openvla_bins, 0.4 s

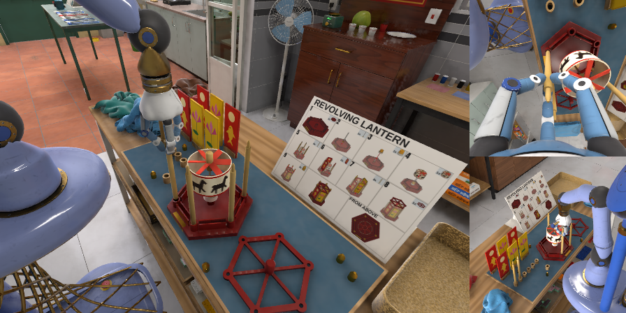R -163 -24 598, -4 79 62, 100 5 0, 8, tips 0 -12 146, 11 6 146, -9 5 146. Base. Camera 1396, 4 -79 -62

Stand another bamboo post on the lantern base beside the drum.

128 135 133 128 128 127 0 128 128 128 128 128 128 128 128 128 128 128 128
